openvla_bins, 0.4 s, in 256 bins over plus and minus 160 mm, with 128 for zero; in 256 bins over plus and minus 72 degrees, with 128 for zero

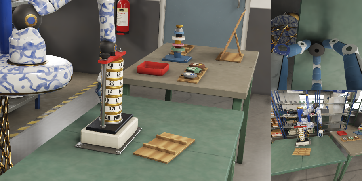R -132 50 2060, -5 96 28, 85 18 -50, 29, tips 0 -22 146, 19 11 146, -21 12 147. Base. Camera 1384, 4 -96 -28

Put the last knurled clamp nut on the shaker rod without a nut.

128 84 110 128 124 127 26 128 128 128 128 128 128 128 128 128 128 128 128
